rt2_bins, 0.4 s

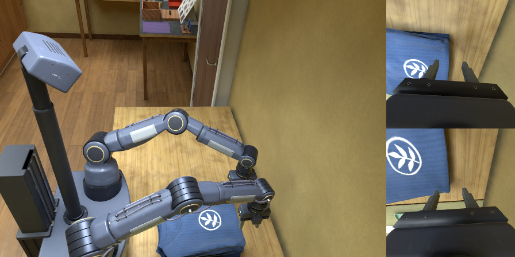R 647 -100 169, 0 0 -100, 100 1 0, 57. L 645 67 169, 0 0 -100, 100 1 0, 57. Base. Camera 250 -688 1206, 16 74 -65, 99 -13 9

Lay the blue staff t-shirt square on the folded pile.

0 124 127 135 128 128 128 123 125 129 135 128 128 128 123 128 128 128
